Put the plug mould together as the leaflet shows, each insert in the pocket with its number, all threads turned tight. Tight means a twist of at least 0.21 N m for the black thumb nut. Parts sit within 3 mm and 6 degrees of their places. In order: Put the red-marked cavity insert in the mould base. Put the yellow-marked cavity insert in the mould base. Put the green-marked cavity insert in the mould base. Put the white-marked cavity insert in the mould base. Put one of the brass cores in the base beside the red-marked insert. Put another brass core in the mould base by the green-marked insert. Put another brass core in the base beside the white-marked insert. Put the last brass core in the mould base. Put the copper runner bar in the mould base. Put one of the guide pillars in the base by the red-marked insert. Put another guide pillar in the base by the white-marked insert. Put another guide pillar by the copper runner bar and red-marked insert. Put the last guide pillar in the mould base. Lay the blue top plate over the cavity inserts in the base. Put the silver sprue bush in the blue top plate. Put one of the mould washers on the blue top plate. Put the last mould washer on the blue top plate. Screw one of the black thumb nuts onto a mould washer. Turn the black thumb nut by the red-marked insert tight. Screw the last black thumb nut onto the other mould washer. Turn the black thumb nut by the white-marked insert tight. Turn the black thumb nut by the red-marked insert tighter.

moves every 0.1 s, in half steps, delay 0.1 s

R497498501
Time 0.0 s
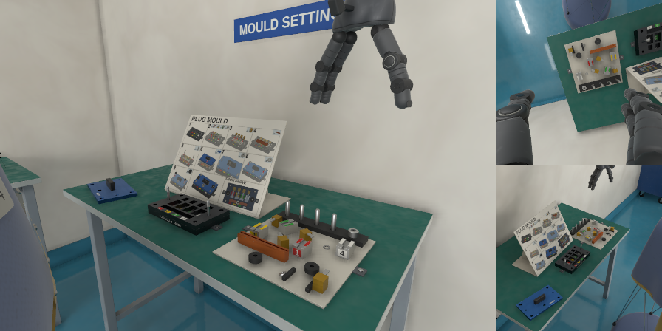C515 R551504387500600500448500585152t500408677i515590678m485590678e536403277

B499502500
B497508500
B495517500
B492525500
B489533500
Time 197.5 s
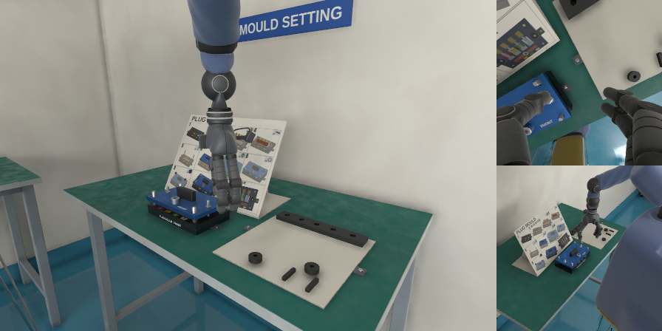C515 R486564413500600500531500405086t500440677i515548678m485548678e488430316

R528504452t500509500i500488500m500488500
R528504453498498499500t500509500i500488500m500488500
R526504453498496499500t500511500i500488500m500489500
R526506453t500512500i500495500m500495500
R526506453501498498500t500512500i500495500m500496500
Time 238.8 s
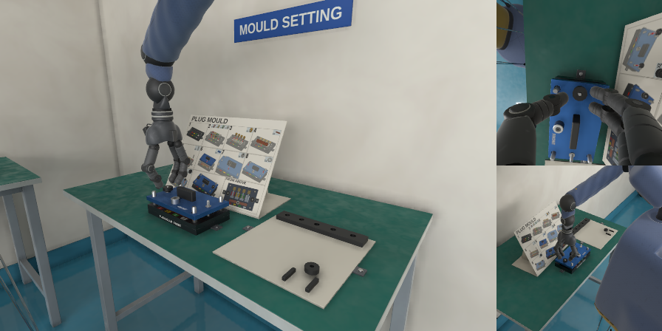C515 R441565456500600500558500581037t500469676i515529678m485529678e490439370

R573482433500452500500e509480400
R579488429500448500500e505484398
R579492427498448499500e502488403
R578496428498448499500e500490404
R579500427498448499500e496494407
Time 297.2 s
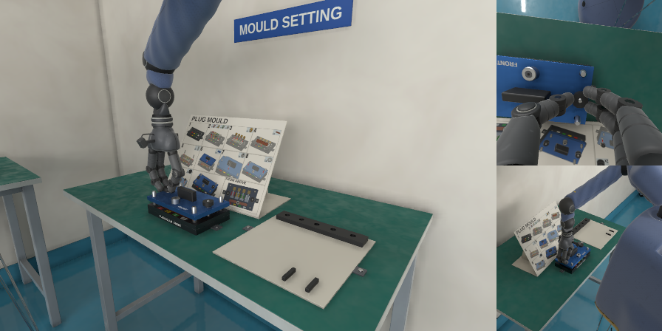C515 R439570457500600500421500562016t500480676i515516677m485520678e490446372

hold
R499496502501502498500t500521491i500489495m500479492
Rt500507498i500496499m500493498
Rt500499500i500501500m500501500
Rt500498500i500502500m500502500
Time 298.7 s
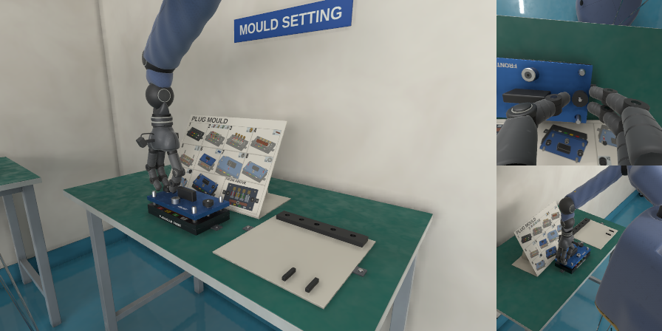C515 R440569458500600500423500564031t500472676i515526678m485526678e491445372

R497434501t500479500i500521500m500521500e496450491
R497418501t500475500i500525500m500525500e496450482
R497410501t500478500i500523500m500522500e493440483
R499412502e485412490
R496424503e481410492
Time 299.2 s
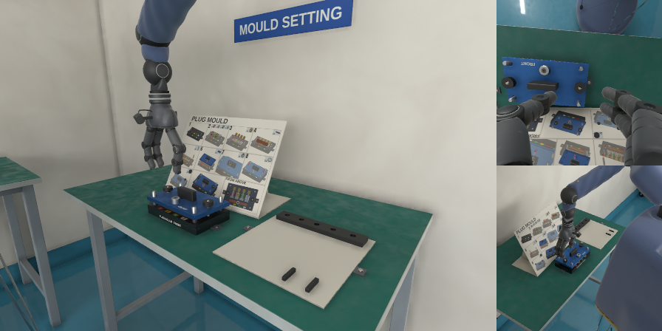C515 R440549458501600501423500564092t500442677i515556678m485556678e488424370

R496440503m500503500
R497458501
R500476500
hold
hold
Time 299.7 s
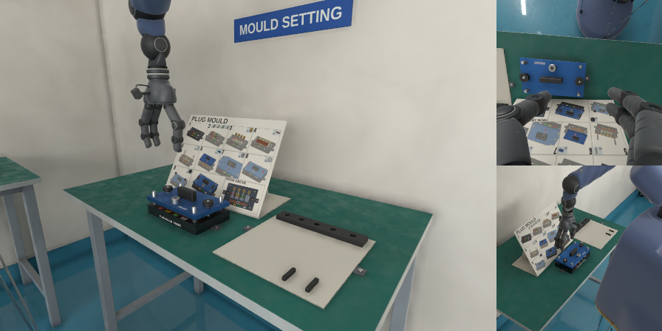C515 R440538458501600500423500564099t500438677i515560678m485560678e486415368

hold
hold
hold
hold
R497500501
hold
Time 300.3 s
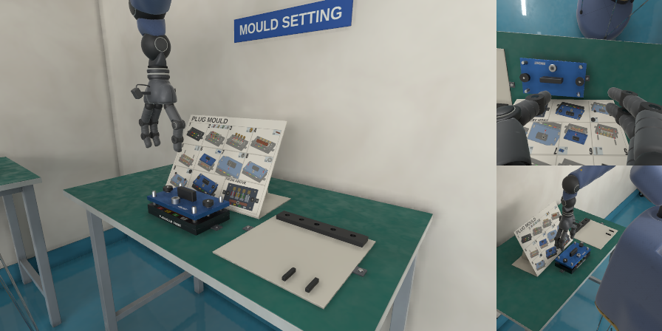C515 R440538458501600500423500564099t500438677i515560678m485560678e486415368

hold
hold
hold
hold
hold
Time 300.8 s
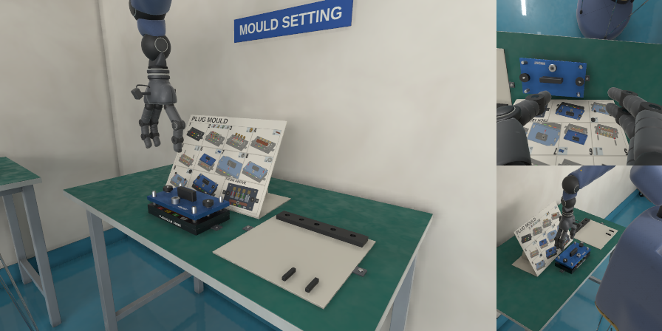C515 R440538458501600500423500564099t500438677i515560678m485560678e486416368

hold
hold
hold
hold
hold
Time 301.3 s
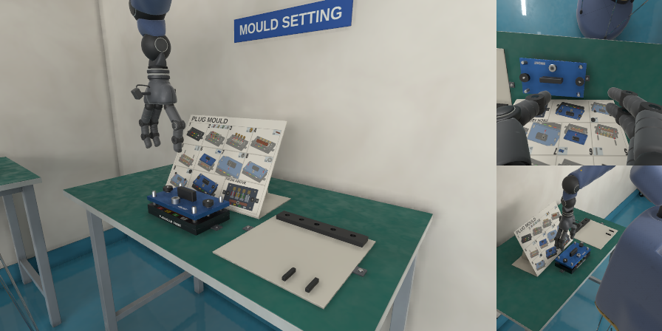C515 R440538458500600500423500564099t500438677i515560678m485560678e486416368

done
